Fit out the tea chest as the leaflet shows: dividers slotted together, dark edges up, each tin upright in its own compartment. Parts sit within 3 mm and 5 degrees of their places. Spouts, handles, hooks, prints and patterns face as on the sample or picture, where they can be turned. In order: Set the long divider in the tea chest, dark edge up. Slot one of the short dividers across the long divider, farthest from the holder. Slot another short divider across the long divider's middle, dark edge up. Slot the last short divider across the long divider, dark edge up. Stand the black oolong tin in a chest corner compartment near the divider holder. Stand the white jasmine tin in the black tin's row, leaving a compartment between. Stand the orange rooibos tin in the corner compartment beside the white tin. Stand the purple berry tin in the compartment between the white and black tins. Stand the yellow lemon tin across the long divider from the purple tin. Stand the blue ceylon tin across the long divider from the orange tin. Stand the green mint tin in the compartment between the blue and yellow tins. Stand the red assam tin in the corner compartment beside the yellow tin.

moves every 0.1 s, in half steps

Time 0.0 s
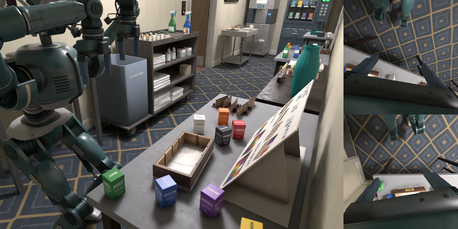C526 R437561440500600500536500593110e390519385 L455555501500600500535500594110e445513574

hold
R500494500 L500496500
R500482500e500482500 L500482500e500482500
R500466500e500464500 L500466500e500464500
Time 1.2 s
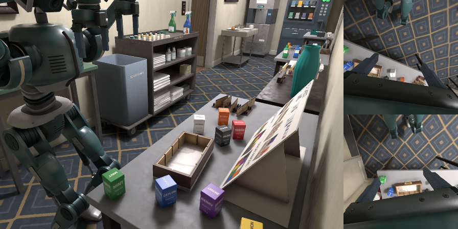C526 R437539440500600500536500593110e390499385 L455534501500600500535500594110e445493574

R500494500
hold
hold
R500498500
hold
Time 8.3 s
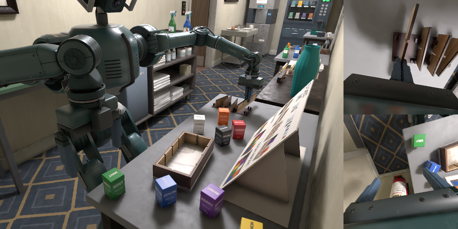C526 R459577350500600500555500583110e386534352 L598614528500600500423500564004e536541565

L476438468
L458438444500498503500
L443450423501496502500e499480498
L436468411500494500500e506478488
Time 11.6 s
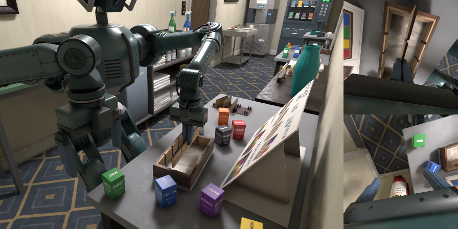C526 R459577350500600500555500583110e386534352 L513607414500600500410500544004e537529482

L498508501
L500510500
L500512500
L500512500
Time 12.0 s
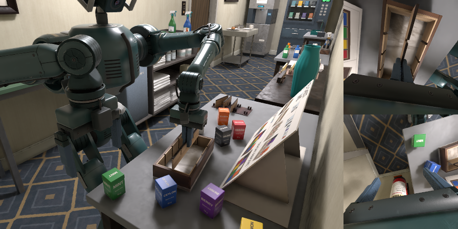C526 R459577350500600500555500583110e386534352 L513609414500600500410500544004e537530482

L500510500
L500510500
L500512500
L500512500
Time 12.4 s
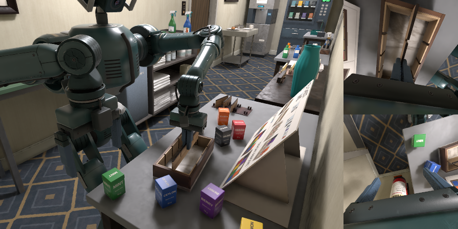C526 R459577350500600500555500583110e386534352 L513611414500600500410500544004e537532481

L500512500
L500512500
L500512500
L500510500
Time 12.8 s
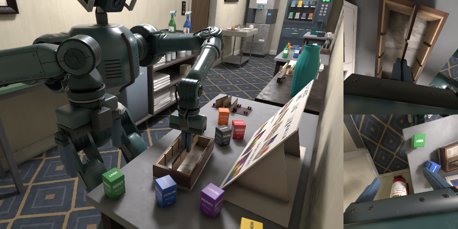C526 R459577350500600500555500583110e386534352 L513614414500600500410500544004e538533481

L500510500
L502512499
L502512499
L500510500e498500497
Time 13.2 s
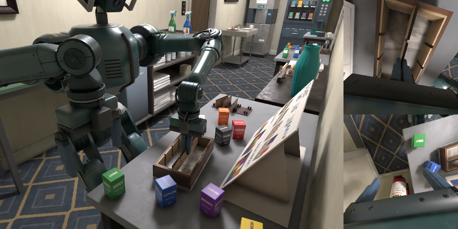C526 R459577350500600500555500583110e386534352 L513616414500600500410500544004e538535480

L500510500e498498497
L500512500
L500512500
L500512500
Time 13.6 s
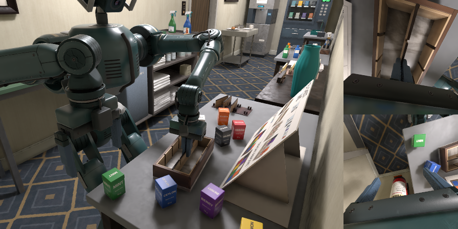C526 R459577350500600500555500583110e386534352 L513619414500600500410500544004e537535480

L500512500
L500512500
L500500500
hold
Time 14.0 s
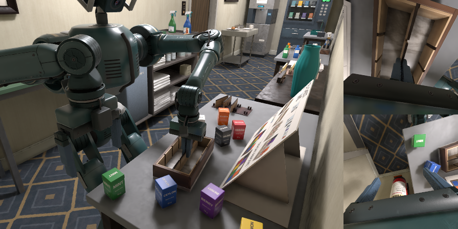C526 R459577350500600500555500583110e386534352 L513619414500600500410500544004e537536480

hold
hold
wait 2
L500500500500500500512
hold
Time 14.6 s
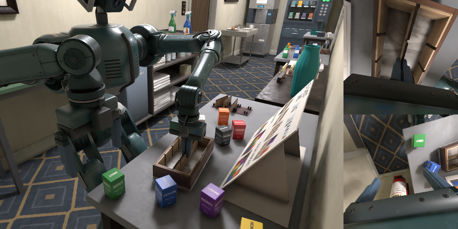C526 R459577350500600500555500583110e386534352 L513619414500600500410500544007e537536480

hold
hold
hold
L500490500
L500474500
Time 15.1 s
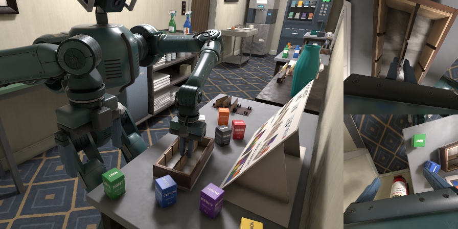C526 R459577350500600500555500583110e386534352 L513618414500600500410500544016e537535480

L504460505
L508454514
L524460539
L541470569500500500507
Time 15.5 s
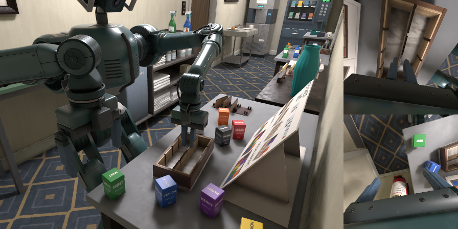C526 R459577350500600500555500583110e386534352 L515610418500600500410500544016e539530485

L555480591
L558488599501502502500
L560496600e524490606
L560498600e517492610
